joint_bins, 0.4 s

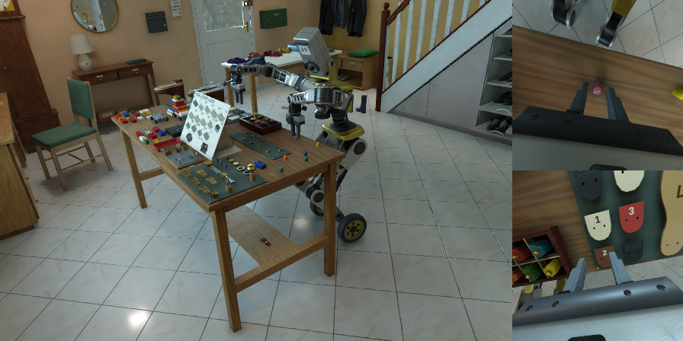R joints 123 69 -108 94 -78 102 12, 421 -400 921, -1 0 -100, 19 -98 0, 42. L joints 118 40 -111 137 -77 73 -77, 278 119 827, 0 0 -100, -19 98 0, 33. Torso joints 253. Base. Camera 1158 1874 1609, -30 -84 -45, -92 37 -8

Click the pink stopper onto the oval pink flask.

128 128 128 128 128 128 128 97 123 127 124 129 120 125 130 75 128 128 128 128
